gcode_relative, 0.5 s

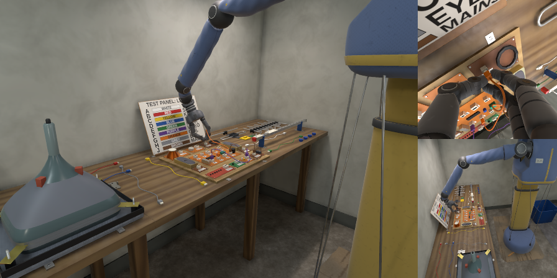R 47 -995 784, -24 39 -89, -86 34 38, 0, tips 0 -10 175, 15 15 179, -15 0 173. Base. Camera 960 194 1232, -59 -75 -29, -78 62 0

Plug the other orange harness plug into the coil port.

G91 G1 X-0.4 Y2.7 Z-2.8 A0.0 B0.0 C0.0 S0.5
